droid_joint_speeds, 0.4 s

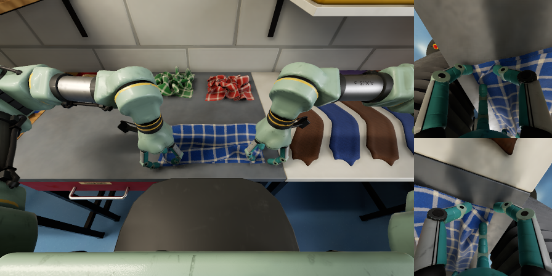R joints 97 44 -92 134 -119 108 67, 358 -172 797, 0 0 -100, -98 21 0, 45, tips 0 -32 146, 26 15 146, -26 15 146. L joints 94 36 -87 134 -121 111 75, 345 129 797, 0 0 -100, 97 23 0, 42, tips 0 29 147, 25 -15 147, -25 -14 146. Torso joints 178. Base. Head 0 52. Camera 100 0 1208, 62 0 -79, 0 -100 0

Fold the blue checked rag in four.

[0.00, 0.00, 0.00, 0.00, 0.00, 0.00, 0.00, 0.84, 0.000, 0.022, -0.005, -0.026, -0.012, -0.008, 0.029, -0.016, -0.008, 0.00, 0.00, 0.00, 0.00, 0.00, 0.00, 0.00, 0.67, 0.000, 0.000, 0.000, 0.002, 0.000, 0.001, -0.004, -0.004, 0.001, 0.000, 0.000, 0.000, 0.000, 0.00, 0.00]
